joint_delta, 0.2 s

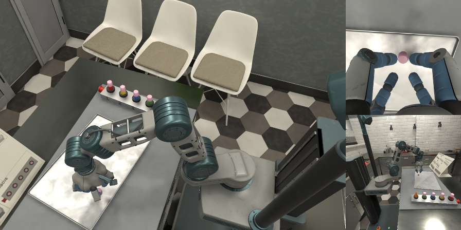R joints -24 -1 17 104 0 59 -13, 550 225 83, 0 0 -100, 79 61 0, 38, tips 0 -29 157, 29 0 157, 0 29 158, -29 0 157. Torso joints 583. Base. Camera 228 496 993, 13 -59 -79, -96 -28 5

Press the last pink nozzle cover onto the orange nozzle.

R501499516515500470499499t500500500i500500500m500500500r499500499 B500500500
